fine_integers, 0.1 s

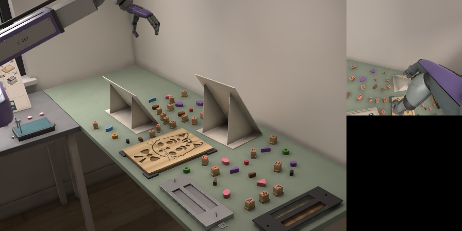R 759 27 413, 3 -4 -100, 89 -45 5, 71, tips 15 5 122, 21 90 122, 4 90 123, -12 90 120, -28 94 102. Base. Camera 62 -1724 883, 37 83 -42, 89 -44 -9
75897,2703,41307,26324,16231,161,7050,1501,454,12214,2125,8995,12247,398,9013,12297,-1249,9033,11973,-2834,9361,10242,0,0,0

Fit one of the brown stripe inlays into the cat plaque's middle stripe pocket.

77371,-1063,42981,28142,11351,-75,5319,1500,1350,12214,2124,8042,12292,398,7919,12297,-1250,7935,11973,-2778,8746,10496,8,16,0
